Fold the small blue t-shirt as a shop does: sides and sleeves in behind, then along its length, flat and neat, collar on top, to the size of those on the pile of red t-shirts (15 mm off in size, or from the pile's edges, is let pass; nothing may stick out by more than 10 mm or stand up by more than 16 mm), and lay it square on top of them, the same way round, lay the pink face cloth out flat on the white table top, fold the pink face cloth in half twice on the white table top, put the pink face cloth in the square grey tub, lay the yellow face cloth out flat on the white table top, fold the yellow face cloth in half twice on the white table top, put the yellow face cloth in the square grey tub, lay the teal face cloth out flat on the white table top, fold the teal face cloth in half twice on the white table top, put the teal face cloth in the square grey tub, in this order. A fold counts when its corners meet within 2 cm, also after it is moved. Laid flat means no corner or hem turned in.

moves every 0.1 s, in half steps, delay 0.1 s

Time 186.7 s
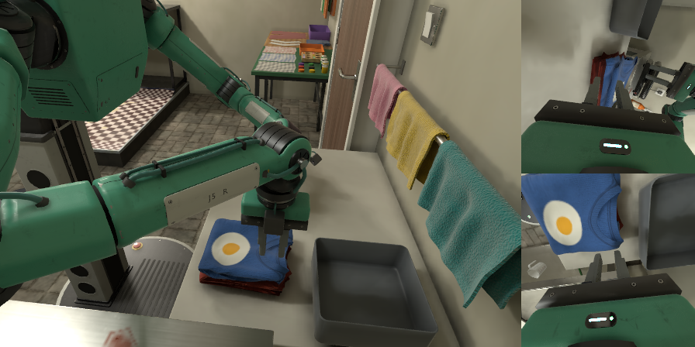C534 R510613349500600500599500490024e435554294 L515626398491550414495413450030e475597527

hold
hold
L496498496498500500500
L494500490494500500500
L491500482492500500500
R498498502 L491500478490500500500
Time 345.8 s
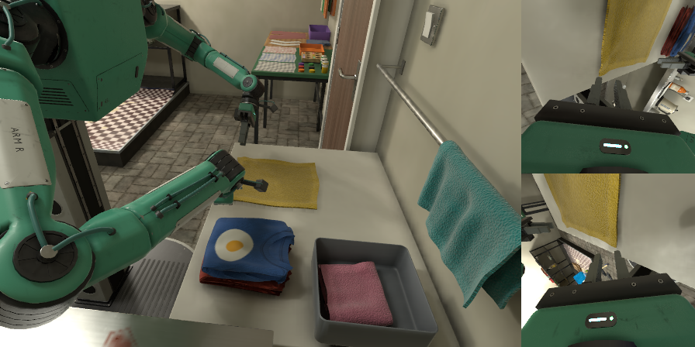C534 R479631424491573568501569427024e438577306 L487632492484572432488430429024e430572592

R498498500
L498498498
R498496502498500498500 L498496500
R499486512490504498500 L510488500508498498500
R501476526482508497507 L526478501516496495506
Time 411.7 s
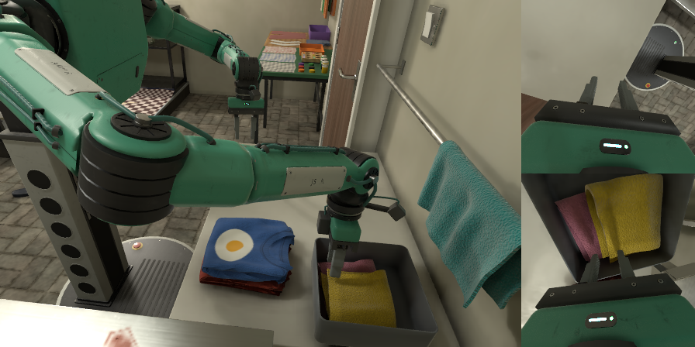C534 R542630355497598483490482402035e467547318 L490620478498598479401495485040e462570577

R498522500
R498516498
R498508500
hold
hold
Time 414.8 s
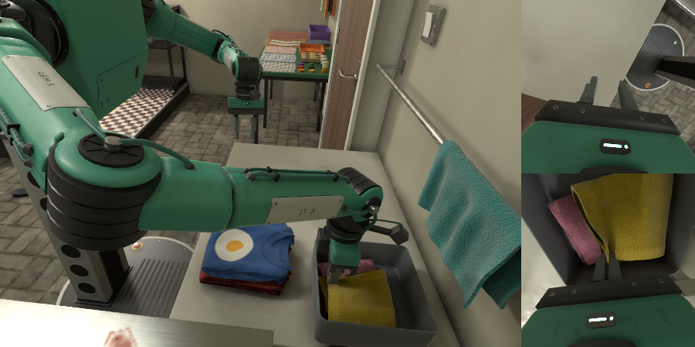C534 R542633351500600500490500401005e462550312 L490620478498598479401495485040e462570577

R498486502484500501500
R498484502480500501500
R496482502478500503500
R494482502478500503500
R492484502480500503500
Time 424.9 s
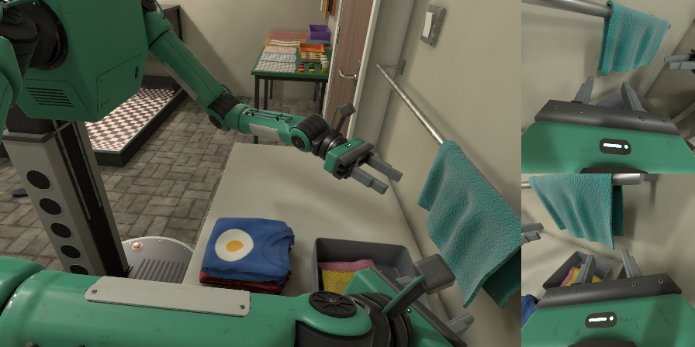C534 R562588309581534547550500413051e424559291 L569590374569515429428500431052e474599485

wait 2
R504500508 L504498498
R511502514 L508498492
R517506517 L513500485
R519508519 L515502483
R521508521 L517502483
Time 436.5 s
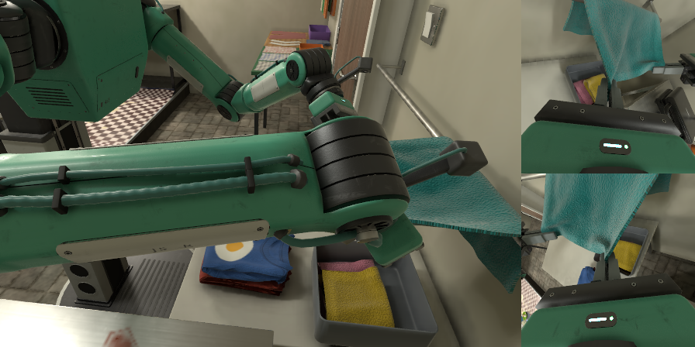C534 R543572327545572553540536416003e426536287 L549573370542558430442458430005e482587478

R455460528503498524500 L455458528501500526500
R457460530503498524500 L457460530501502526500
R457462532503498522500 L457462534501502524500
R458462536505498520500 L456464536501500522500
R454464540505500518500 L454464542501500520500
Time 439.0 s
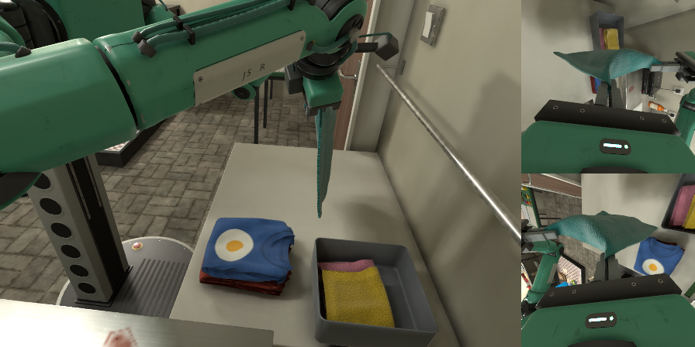C534 R525555383509579560522557421003e445528296 L530555427509573432466438429005e489583516

R501498528 L501500528
R501498518500500502500 L499500518
R498500508
R496498502
hold
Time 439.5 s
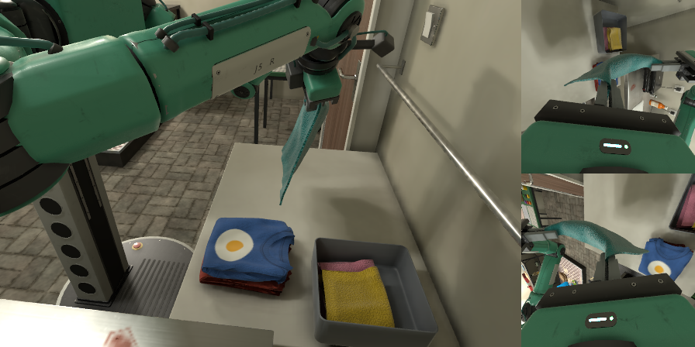C534 R525555388509579560522557421003e449529298 L530555433508573432466438430005e488584519

hold
hold
hold
hold
R498498502
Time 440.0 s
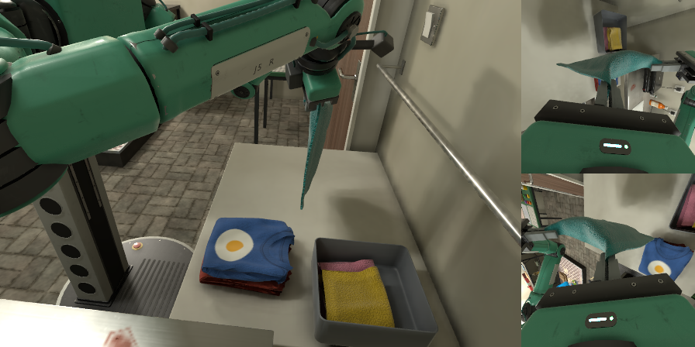C534 R525555388509579560522558421003e448529298 L530555433508573432466438429005e488584519

hold
hold
hold
hold
hold
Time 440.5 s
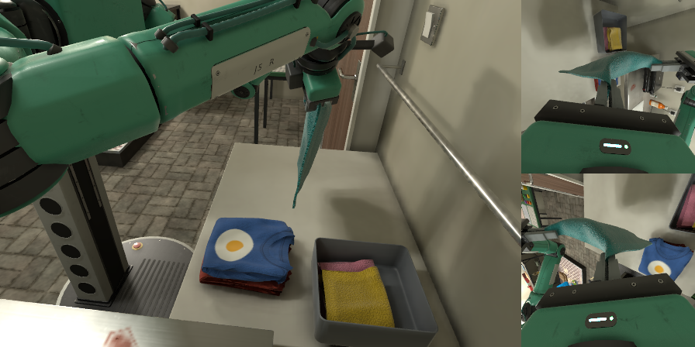C534 R525555388509579560522558421003e449529298 L530555433508573432466438429005e488584519

hold
hold
hold
hold
hold
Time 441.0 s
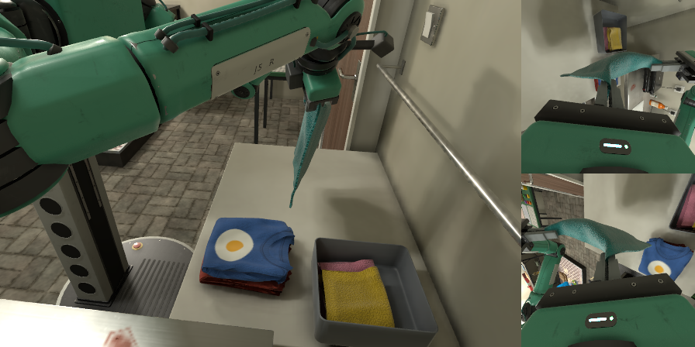C534 R525555388509579560522558421003e449529298 L530555433508573432466438429005e488584519

hold
hold
hold
hold
hold
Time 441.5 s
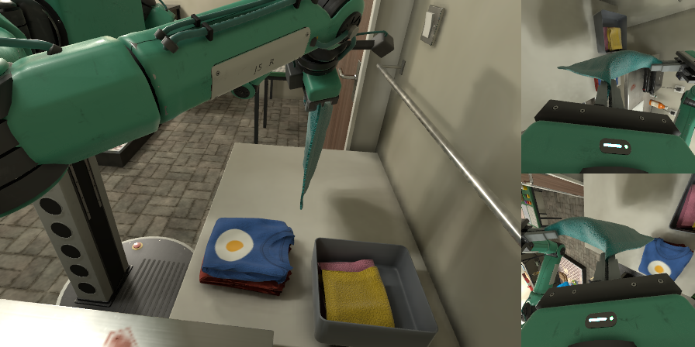C534 R525555388509579560522558421003e449529298 L530555433508573432466438429005e488584519

hold
hold
hold
hold
hold
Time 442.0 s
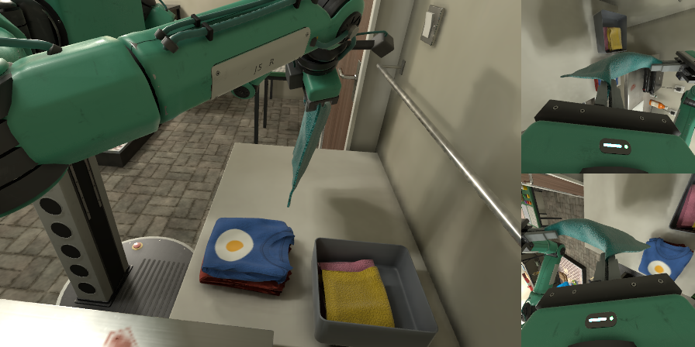C534 R525555388509579560522558421003e449529298 L530555433508573432466438429005e488584519

hold
hold
hold
hold
hold
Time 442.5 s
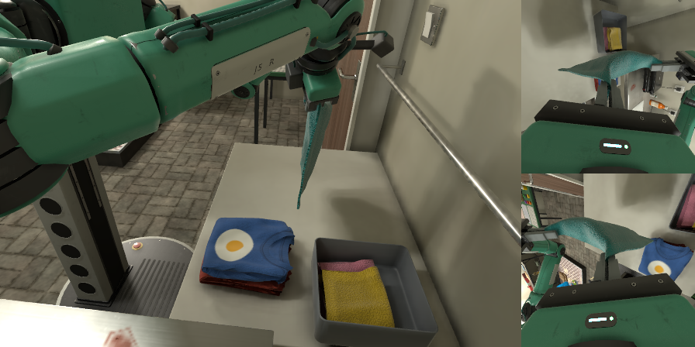C534 R525555388509579560522558421003e449529298 L530555433508573432466438429005e488584519

hold
hold
hold
hold
hold
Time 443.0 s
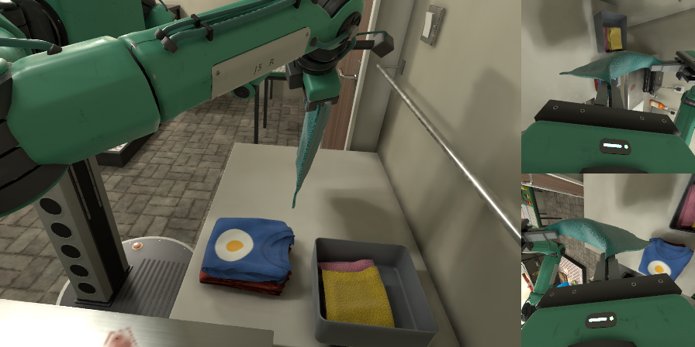C534 R525555388509579560522558421003e449529298 L530555433508573432466438429005e488584519

hold
hold
hold
hold
hold
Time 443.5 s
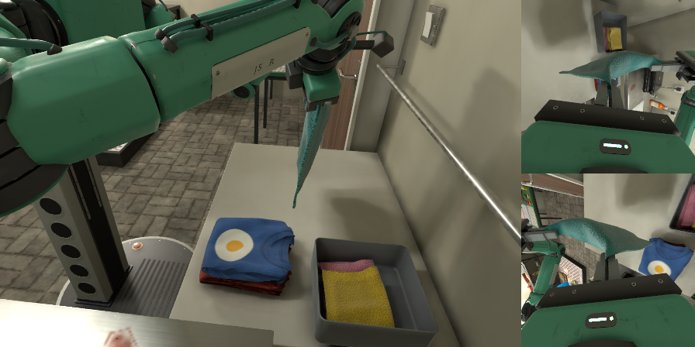C534 R525555388509579560522558421003e449529298 L530555433508573432466438429005e488584519

hold
R503500516 L503500518
R505502532e525494517 L507502532e498494536
R510504542500500502500 L510502542500498502500e498486552
R512502544 L512502544e498486546
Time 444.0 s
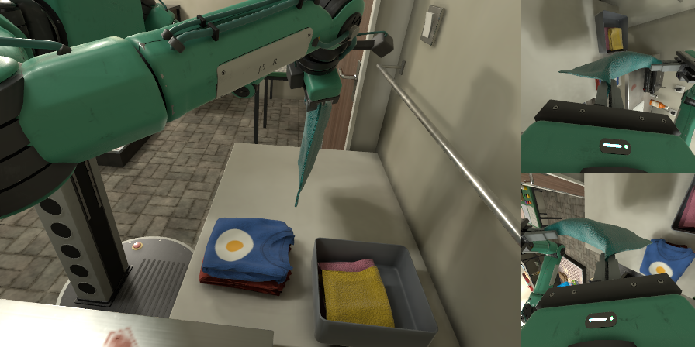C534 R526555390509579560522558421003e451528300 L531556434508573432466438429005e487584523

R512504542500500502500 L512504542498500502500
R514506539 L514506541498500502500
R516508539502500502500 L516508541500500504500
R518510541502500502500 L518510543
R520512541500500502500 L520510541500500502500
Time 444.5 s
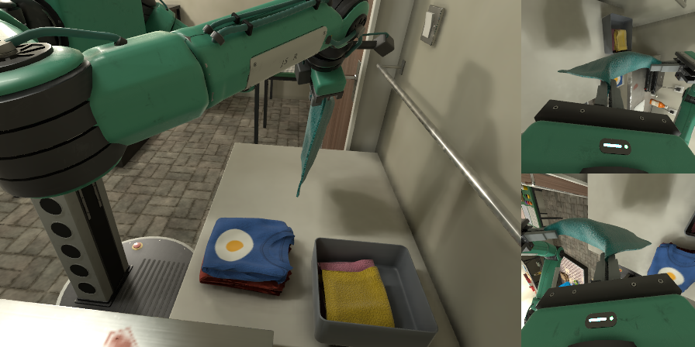C534 R530557401507579561521558421003e458528306 L535558446507573432468437429005e486582532

R522512541500502502500 L520512541500500502500
R522512541500502504500 L522512541500500504500
R524514539500500504500 L526512541500500504500
R528516539502500504500e536502540 L530516541500500504500
R534520539502500504500e536504546 L534518539500500504500e500500506
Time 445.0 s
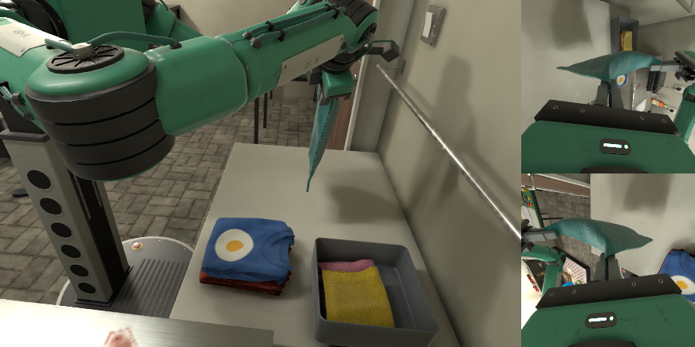C534 R536560411505579561519559421003e467530315 L541561456505573432470436429005e484582538

R538520536500500504500 L536520536500500506500e502490506
R538522534500500506500 L540522534502500506500
R539526530 L539526532502500506500
R541528526502502506500 L541526528500500506500
R547526522502500508500 L545526522500500508500
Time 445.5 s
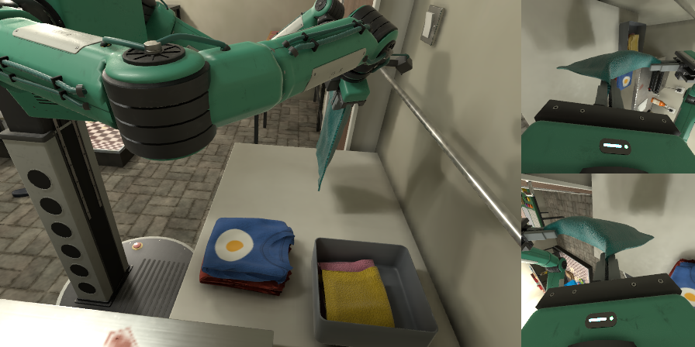C534 R547567421501579561516561422003e476532327 L552568466500574432473435429005e485580540

R549528518502500510500 L551528518500500510500
R549534514500500510500 L551530516502498510500
R546538510500502510500 L547536512502498510500
R536544508502502508500 L536544508500500510500
R522550505502500508500 L524550507500500510500
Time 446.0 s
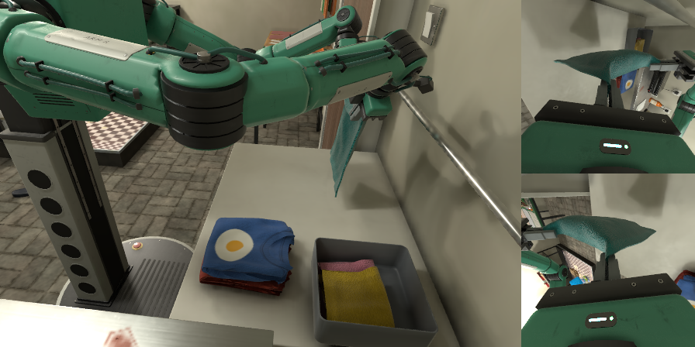C534 R559575426494578563512563423003e484537342 L564575471494574433478433429005e489575536

R496544502500500506500 L500544504502500508500
R472534501500500506500e496516496 L476534503502498506500
R444522503502500504500 L446524504500498504500
R426514505502500504500 L428516505
R424512505502500504500 L424512507500500504500
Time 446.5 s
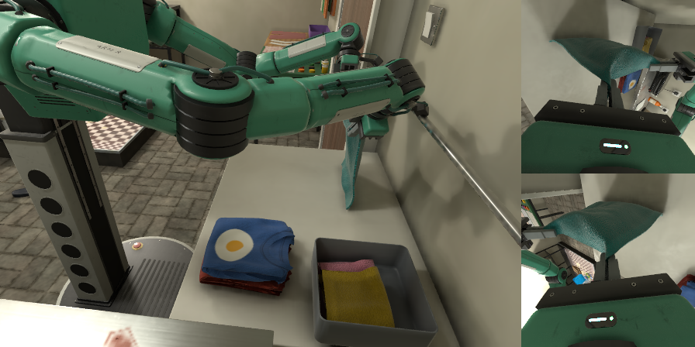C534 R559587427489576564507565424003e484543344 L564587473488573433484432428005e487579536

R430508505502500504500 L430510507500500506500
R434508505502500506500e482506467 L432510505500502506500
R432508507 L434510505500502506500e466518538
R432508507502500504500 L434508507498500504500e464508550
R432512505 L432512507498500504500e462510544
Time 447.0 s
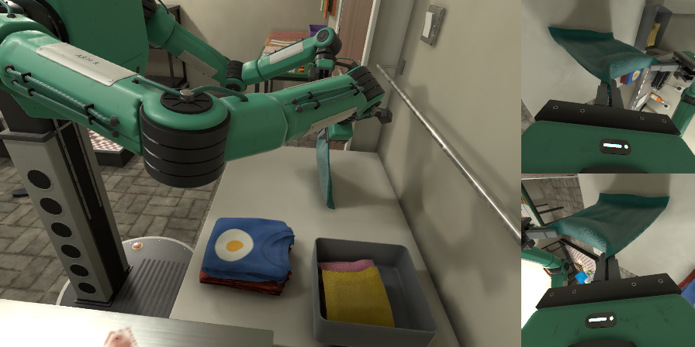C534 R542590429487575565505566425003e478545331 L547590474486573433486432428005e476588545

R434514505 L432516505
R436518505502498502500 L436518505
R438522505 L438522507
R438524505 L440524505
R442526505502500500500 L442528505
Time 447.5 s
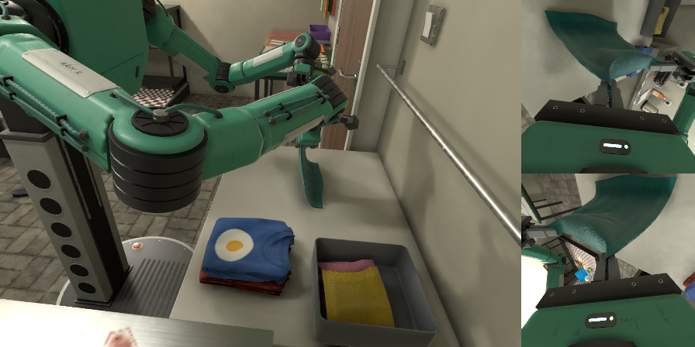C534 R525594431485574566504567426003e472548323 L530594476484573433488431428005e464593556

R446530504 L446530504498500500500
R450536504 L450536506
R452538504502500500500e488516491 L452540504
R454542502 L456542504
R456544502 L458544504
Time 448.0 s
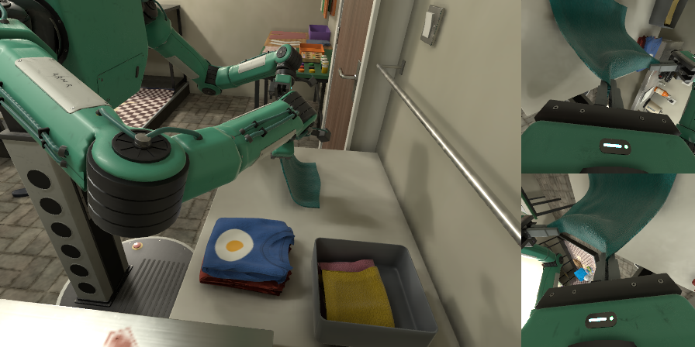C534 R510604432485573566504568426003e467553319 L515604478484572432488430429005e451598562

R458544504 L460544504
R460544504502500500500 L460546504498502500500
R466544502 L464544504
R466546502 L466544504
R470544501 L470544501
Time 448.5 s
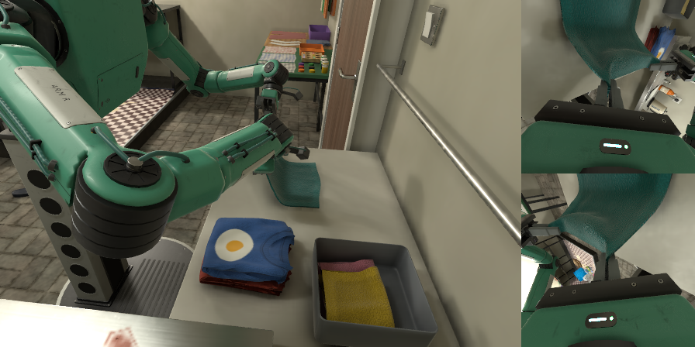C534 R501615433485573567504568427003e463559317 L506615479484571432488430430005e439601566

R470544501502498500500e492520502 L472546501
R472542501 L472544503
R472542501 L472542503
R474540501 L472540501
R472538501 L474538501
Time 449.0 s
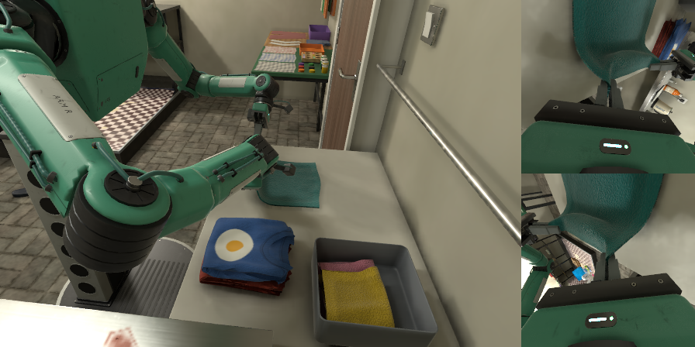C534 R493628434485572568505569428003e460564316 L498628480484571432488430430005e430603568

R472536501 L472536503
R470534503 L472534503
R472530503 L472530501
R470526503 L470526501e470508499
R468518501 L468520503
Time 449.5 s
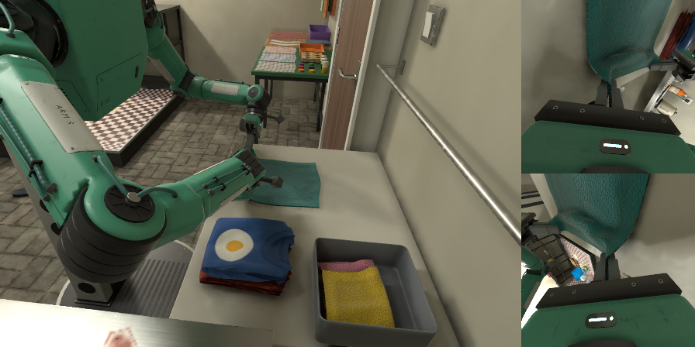C534 R486637435485572568505569428003e457570317 L491638480484571432488430430005e423604569

R468510501502500500500 L468512503
R478504501 L478504501
hold
hold
hold
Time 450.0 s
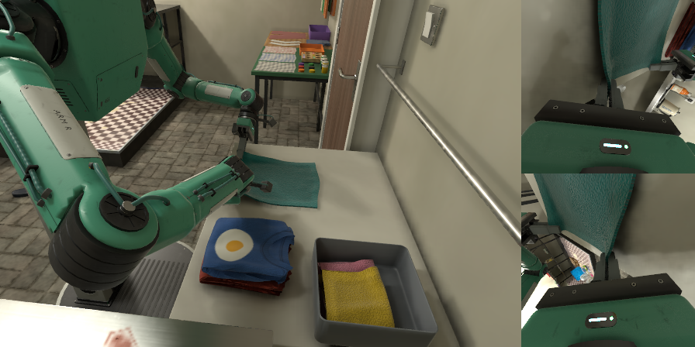C534 R480641435485571568505570428003e455572316 L485641481484571432487430430005e417604570

hold
hold
R498498498 L498500498
R498500496
hold
hold
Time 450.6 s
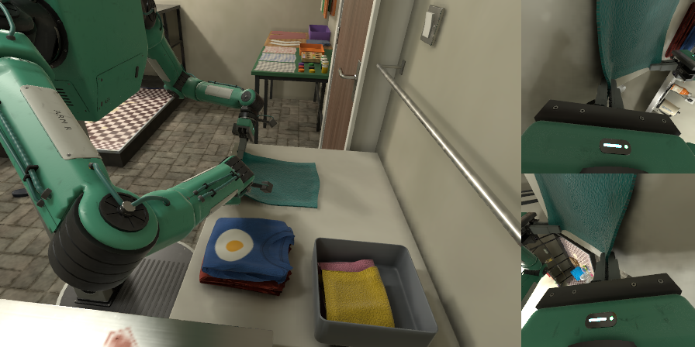C534 R480641435485571568505570428003e455572316 L485642481484571432487430430005e417604570

hold
R498494502500500500510e508492504 L498494496498500500508
R498492506500500500521 L498492494498500500519
R496490506 L498490494
R496490502 L498490498
R496492492 L498492506
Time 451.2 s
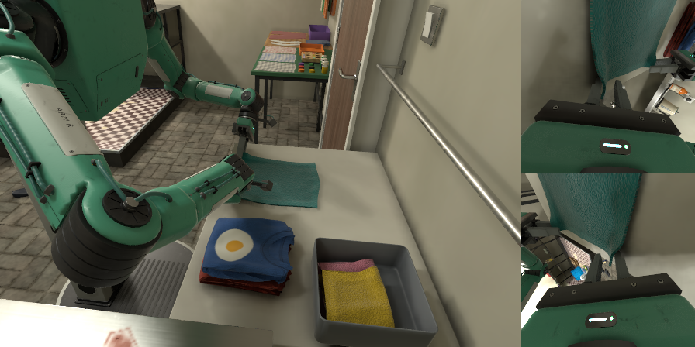C534 R480640436484571568505570428024e456570316 L485640480484570431488429431024e417605570

R495496482 L499496518
R495500476 L499498522
R497500476 L501498524
R497498476 L501500524
R495498476 L501500524
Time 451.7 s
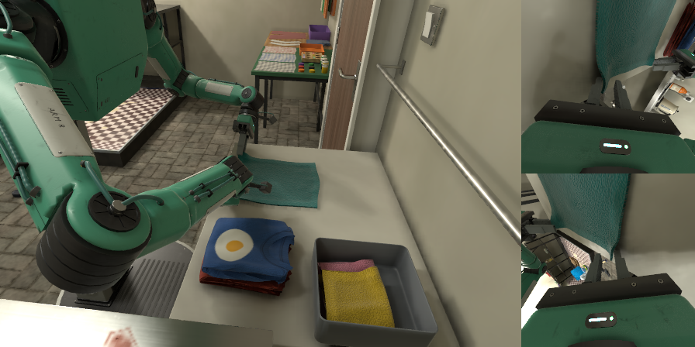C534 R479639431485571568505570428024e454569313 L486640484484571431488429431024e416602572

R495498476 L501498522
R495496478 L501496522
R497480478 L499482520
R497464482 L499464516
R497458488498502498500 L501458514504498500500
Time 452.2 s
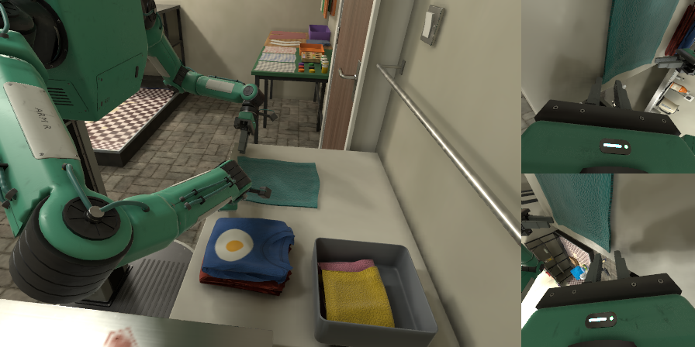C534 R479637425484571568505570428024e450567309 L486638490484570431488429431024e415600575

R498464494496504498500 L500464510
R498478498 L500478504502500500500
R498492498498500500500
hold
hold
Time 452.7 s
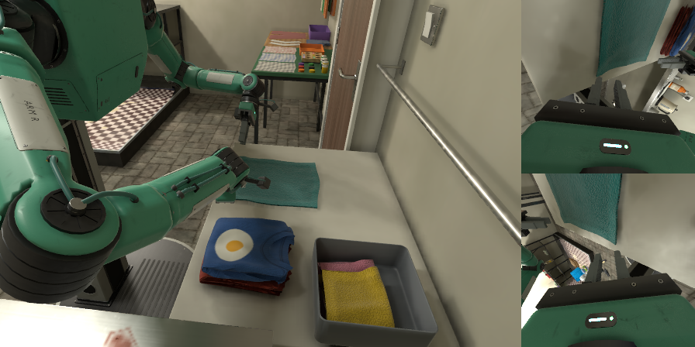C534 R479630424486573567504568427024e449563306 L487631492484572432488431429024e417596578

R499486512492506498500e523482511 L510488502508498498500
R501476526482512497507 L524476501518494495506
R504470544478516495500 L544472500522494495500
R504474554478516493500 L558474497522494495500
R505476564476516493500 L572476495522494495500
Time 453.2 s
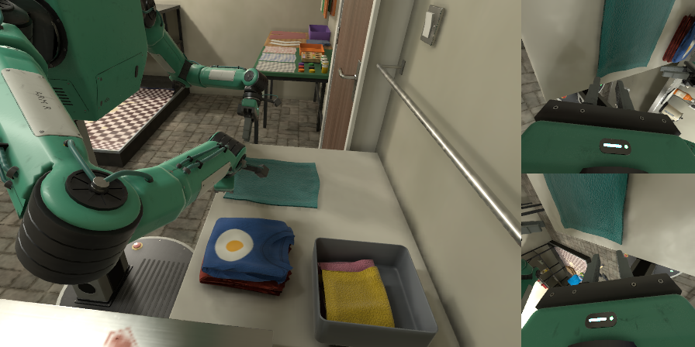C534 R479628427491579561501561421031e456559310 L490629492487577438488437423030e423595578

R503480570476516495505 L578480494522494493506
R503488572476514495500 L578486494522494493500
R505492570476512495500e571494603 L576490493524494495500
R505496566474508499500e567488609 L570492491522496495500
R505498564474502501500 L566496489520498497500
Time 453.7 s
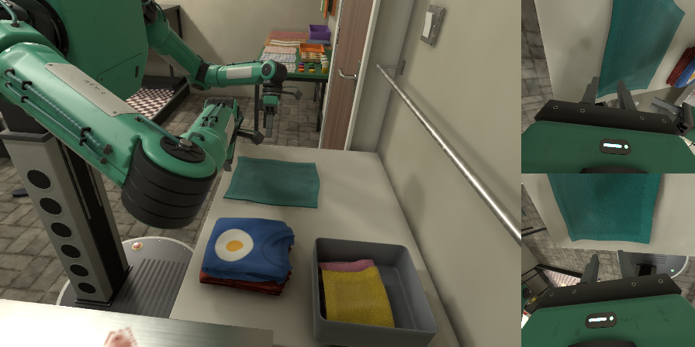C534 R481623447503591541491541409036e474559333 L512624491494590456490456411036e443596570

R505500564474500503500 L561498485518500497500
R507500564474500503500 L561498483518500497500
R507502564476500501500 L559500479518500497500
R507504564476500501500 L557502477518500497500
R509504560478500501500e517486607 L553502478518500497500
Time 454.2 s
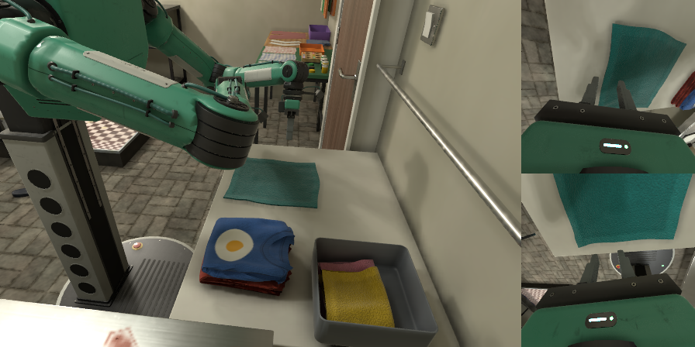C534 R483623464501598518489518402036e487556362 L529624487497596472490472405036e460594558

R509504560478500503500e511484604 L551504478516500497500
R509506556480500503500 L549506476516500497500
R506508554482498501500 L545506478514500497500
R506510548484498501500 L541506478512500497500
R504508542486500501500 L533506480510500498500
